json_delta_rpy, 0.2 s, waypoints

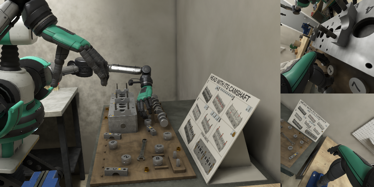R 351 -317 1214, 0 0 -100, 100 1 0, 96, tips 15 -12 123, 21 106 124, 4 106 125, -13 107 122, -28 104 102. L 557 311 900, 27 -15 -95, 49 87 0, 47, tips 15 -16 124, 24 -78 125, 6 -78 125, -10 -40 66, -21 -39 60. Base. Camera 465 -941 1341, 5 97 -26, 100 -6 -5

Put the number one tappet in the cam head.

{"right": {"position": {"x": 0.0, "y": -0.1, "z": 0.1}, "thumb": {"thumb_x": 0.0, "thumb_y": 0.1, "thumb_z": 0.0}}, "left": {"position": {"x": 0.2, "y": 0.0, "z": -11.4}, "rotation": {"roll": 0.0, "pitch": -0.1, "yaw": 0.0}, "thumb": {"thumb_x": 0.1, "thumb_y": 0.6, "thumb_z": 0.2}, "index": {"index_x": 0.1, "index_y": 0.8, "index_z": 0.1}, "middle": {"middle_x": 0.0, "middle_y": -0.2, "middle_z": 0.1}, "ring": {"ring_x": 0.0, "ring_y": 0.0, "ring_z": -0.4}, "little": {"little_x": 0.4, "little_y": -0.2, "little_z": 0.2}}, "base": {"forward": 0.2, "left": 0.0, "turn_left": 0.0}}
